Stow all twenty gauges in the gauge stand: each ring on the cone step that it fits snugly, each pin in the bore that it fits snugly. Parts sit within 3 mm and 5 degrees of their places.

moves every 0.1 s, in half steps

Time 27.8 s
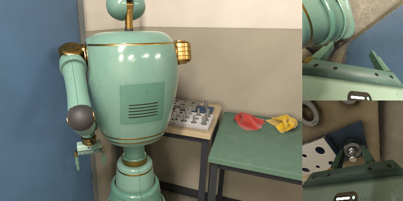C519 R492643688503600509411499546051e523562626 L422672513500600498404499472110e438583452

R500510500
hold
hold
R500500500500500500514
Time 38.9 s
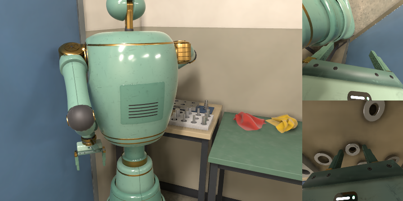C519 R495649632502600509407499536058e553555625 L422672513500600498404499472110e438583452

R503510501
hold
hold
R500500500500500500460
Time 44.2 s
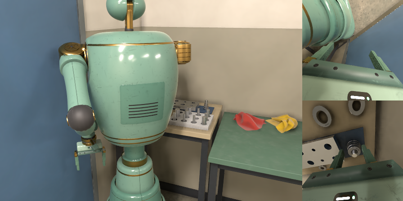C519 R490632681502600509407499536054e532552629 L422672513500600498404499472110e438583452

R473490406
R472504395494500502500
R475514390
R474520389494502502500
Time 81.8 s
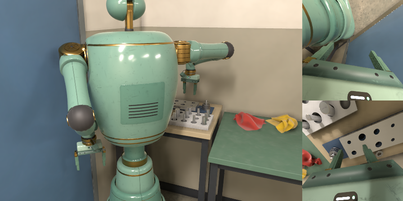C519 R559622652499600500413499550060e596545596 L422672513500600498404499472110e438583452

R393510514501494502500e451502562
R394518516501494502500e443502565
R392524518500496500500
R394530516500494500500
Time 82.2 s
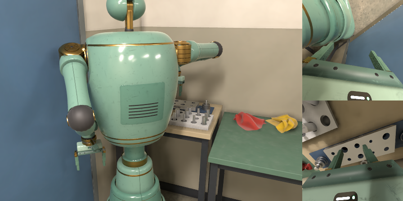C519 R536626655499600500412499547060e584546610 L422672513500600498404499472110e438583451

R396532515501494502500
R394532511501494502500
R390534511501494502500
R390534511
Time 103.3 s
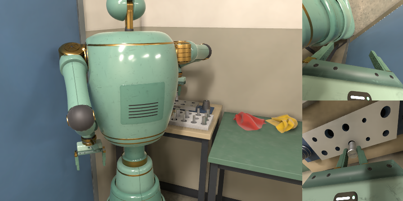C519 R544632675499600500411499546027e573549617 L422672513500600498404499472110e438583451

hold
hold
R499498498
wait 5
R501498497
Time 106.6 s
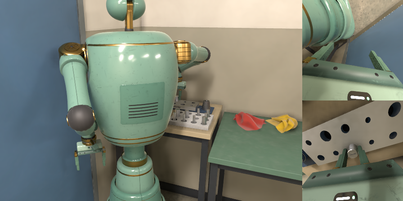C519 R544640675498600500411498546042e572553617 L422672513500600498404499472110e438583452

R500496500
R498484501
R500470500
R503456495
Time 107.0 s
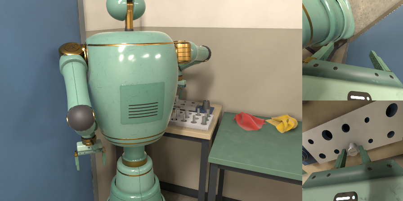C519 R544636675498600500411498546038e573551617 L422672513500600498404499472110e438583452

R505450488
R505456465498498501500
R509468436
R511480412496496501500
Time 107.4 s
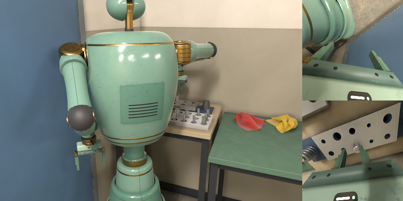C519 R546627667498600500411498545038e581546612 L422672513500600498404499472110e438583452

R513488399494496502500
R511496393494496502500
R510500394494496502500
R509504392494496502500
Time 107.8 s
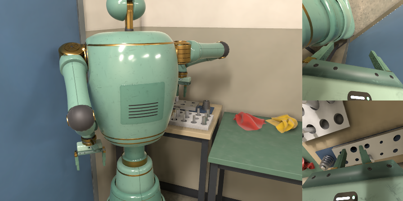C519 R548626645497600497409498542038e594545598 L422672513500600498404499472110e438583452

R509510392494496502500
R509514392494496502500
R510516394494496502500
R512516395494496502500
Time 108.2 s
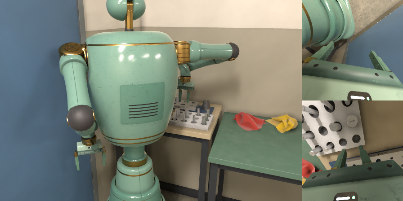C519 R550628622496600494408499539038e602545585 L422672513500600498404499472110e438583452

R513514397494496502500
R509510419494496502500
R507506449
R503502476
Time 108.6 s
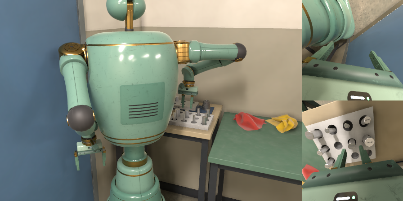C519 R553630605495600492407499537038e607544574 L422672513500600498404499472110e438583452

R499500492
hold
hold
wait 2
R501500502
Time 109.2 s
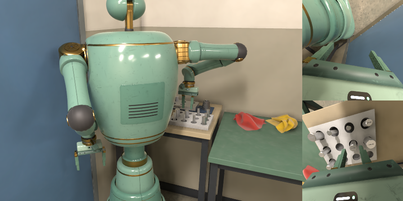C519 R553631604495599491407499537038e607544573 L422672513500600498404499472110e438583452

hold
hold
hold
R499514498
R497530499
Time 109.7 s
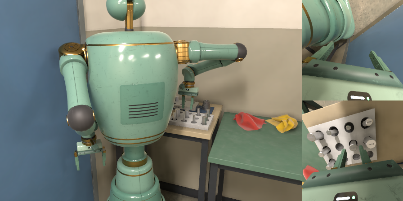C519 R553632604495599491407499537038e607544574 L422672513500600498404499472110e438583451

R497540499
R500540500
R501530497
R499516498
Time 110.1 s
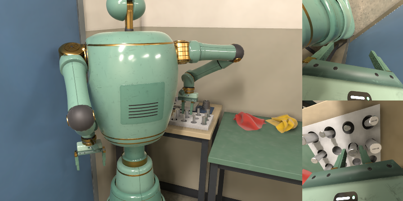C519 R553640604495599491407499537038e605546579 L422672513500600498404499472110e438583452

R499506498
R500502500
hold
R500500500500500500462
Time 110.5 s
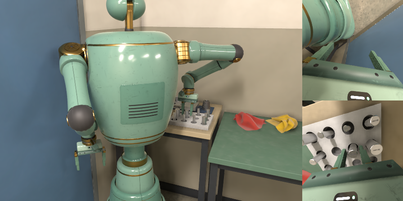C519 R552641604495599491407499537038e605546579 L422672513500600498404499472110e438583451

hold
R498498501
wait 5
R499498498
hold
hold
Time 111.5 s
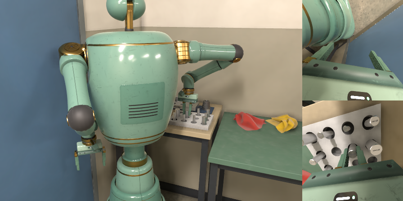C519 R552641604495599491407499537023e605546579 L422672513500600498404499472110e438583452

hold
R500488500
R500476500
R499468498
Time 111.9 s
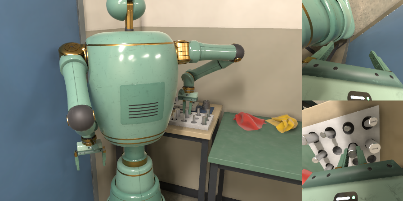C519 R552638604495599491407499537023e605545578 L422672513500600498404499472110e438583452

R501462502
R505462515
R509468535500504500500
R520472563500506500500
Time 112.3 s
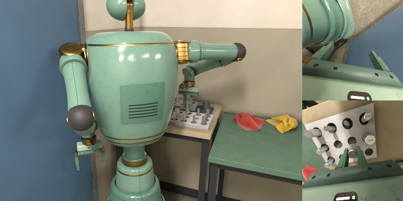C519 R554631609495599491408499539023e606544575 L422672513500600498404499472110e438583452

R528476586500508500500
R529482596500510500500
R528488598500508500500
R530492598502508499500
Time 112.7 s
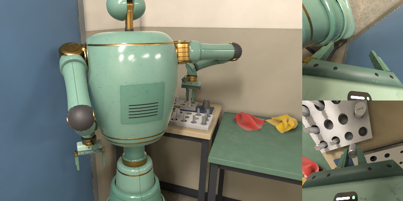C519 R560627630494599491410498544023e604545582 L422672513500600498404499472110e438583451

R530496599502510499500e478498554
R532500597502510499500
R534500596502508499500
R534506590501508497500
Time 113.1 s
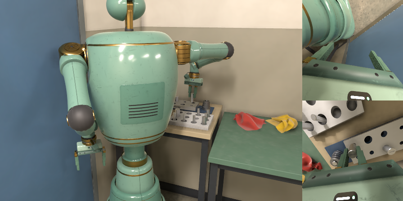C519 R567628651493599491414498550023e597545594 L422672513500600498404499472110e438583451

R532508586501510497500
R524512568502508499500
R516514543502504499500
R510516518
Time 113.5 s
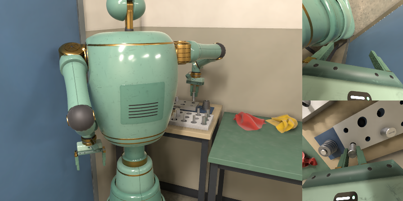C519 R572631664493599492416498555023e589547604 L422672513500600498404499472110e438583451

R503518503
R501512497
hold
hold
R499500498
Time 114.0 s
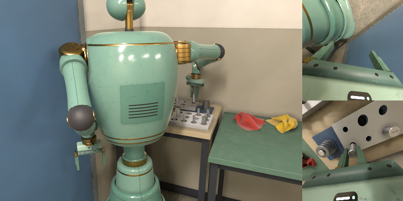C519 R572633664493599492416498554023e588548605 L422672513500600498404499472110e438583451

R497502497
R495504497
R497506497
R497506499
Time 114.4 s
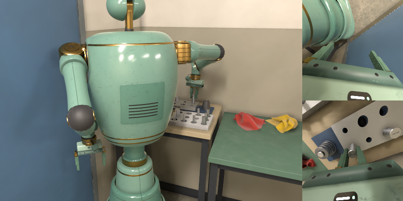C519 R572634663493599492416498554023e588548605 L422672513500600498404499472110e438583452

R499506498
R499504498
R497506499
R497506499
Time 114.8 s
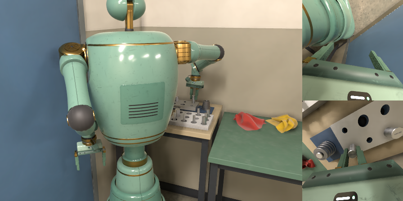C519 R572636663493599492416498554023e588549605 L422672513500600498404499472110e438583452

R497508499
R497510499
R497510499
R497508499
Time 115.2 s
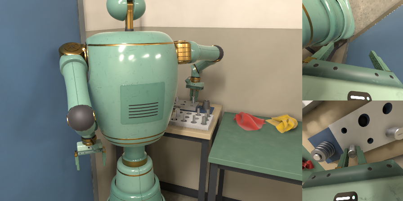C519 R572638663493599492416499554023e587550606 L422672513500600498404499472110e438583452

R497508499
R499508498
R499506498
hold
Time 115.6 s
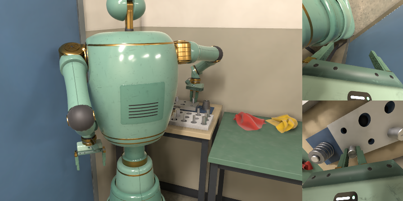C519 R572640663493599492416498554023e586551606 L422672513500600498404499472110e438583451

R497498499
hold
hold
R497498499500500500515
R497498499500500500510
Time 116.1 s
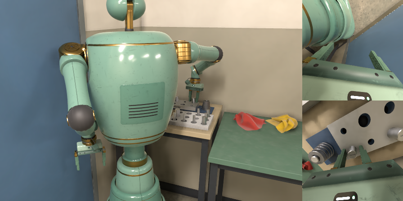C519 R571640663493599492416499554038e586551606 L422672513500600498404499472110e438583452

hold
hold
R502494499
R499478498
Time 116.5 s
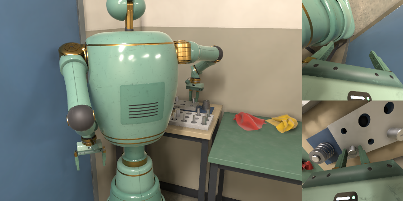C519 R571639663493599492416499554033e587551606 L422672513500600498404499472110e438583451

R499460496
R502444493
R503440482
R503452457
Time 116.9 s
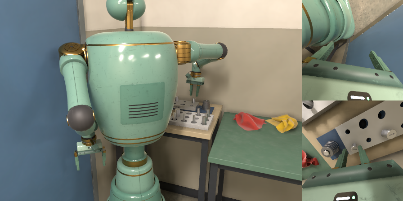C519 R572628660493600493416498554033e591546602 L422672513500600498404499472110e438583452

R503468432
R505478412
R508488401
R514498394
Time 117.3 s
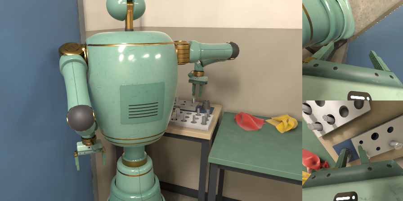C519 R573624641494600493416498554033e602544586 L422672513500600498404499472110e438583452

R518506393
R515514392e529500408
R511518391e523502410
R508518396e517502410 Le501500502
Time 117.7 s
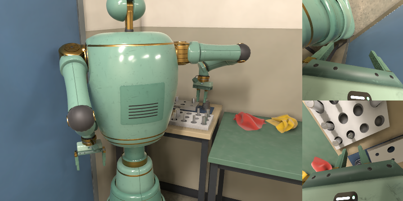C519 R576627618494600493416498554033e609544566 L422672513500600498404499472110e438584451

R509516398e511500410
R510512396
R510510402
R508508428
